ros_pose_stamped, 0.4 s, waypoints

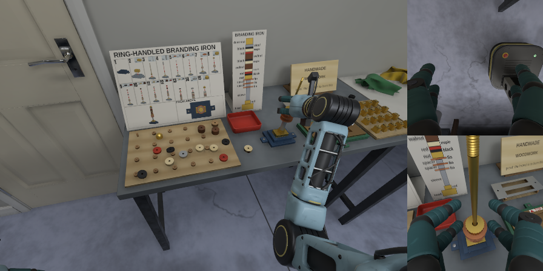R 571 -409 938, 82 -21 -53, -25 -97 0, 38, tips 19 -27 131, 19 27 131, -19 27 131, -19 -27 131. L 251 370 788, 0 0 -100, 0 -100 0, 112, tips 19 66 131, 19 -66 131, -19 -66 131, -19 66 131. Base. Head -12 45. Camera 132 -16 1302, 69 -15 -71, -21 -98 0
right_pose: {position: {x: 0.5711, y: -0.4090, z: 0.9377}, orientation: {x: 0.868, y: -0.109, z: 0.480, w: 0.062}}
right_gripper: {position: 0.0384}
right_thumb: {thumb_x: 0.0186, thumb_y: -0.0274, thumb_z: 0.1310}
right_index: {index_x: 0.0186, index_y: 0.0272, index_z: 0.1308}
right_middle: {middle_x: -0.0186, middle_y: 0.0274, middle_z: 0.1308}
right_ring: {ring_x: -0.0186, ring_y: -0.0271, ring_z: 0.1308}
left_pose: {position: {x: 0.2508, y: 0.3697, z: 0.7884}, orientation: {x: 1.000, y: 0.000, z: -0.001, w: 0.001}}
left_gripper: {position: 0.1117}
left_thumb: {thumb_x: 0.0186, thumb_y: 0.0661, thumb_z: 0.1310}
left_index: {index_x: 0.0186, index_y: -0.0661, index_z: 0.1310}
left_middle: {middle_x: -0.0186, middle_y: -0.0661, middle_z: 0.1310}
left_ring: {ring_x: -0.0186, ring_y: 0.0661, ring_z: 0.1310}
base: {forward: 0.0000, left: 0.0000, turn_left: 0.000}
head: {pan: -0.208, tilt: 0.784}

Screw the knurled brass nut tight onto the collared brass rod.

right_pose: {position: {x: 0.5712, y: -0.4087, z: 0.9377}, orientation: {x: 0.868, y: -0.109, z: 0.480, w: 0.061}}
right_gripper: {position: 0.0284}
right_thumb: {thumb_x: 0.0186, thumb_y: -0.0214, thumb_z: 0.1310}
right_index: {index_x: 0.0186, index_y: 0.0232, index_z: 0.1308}
right_middle: {middle_x: -0.0186, middle_y: 0.0224, middle_z: 0.1309}
right_ring: {ring_x: -0.0186, ring_y: -0.0231, ring_z: 0.1308}
left_pose: {position: {x: 0.2507, y: 0.3696, z: 0.7885}, orientation: {x: 1.000, y: 0.000, z: 0.000, w: 0.001}}
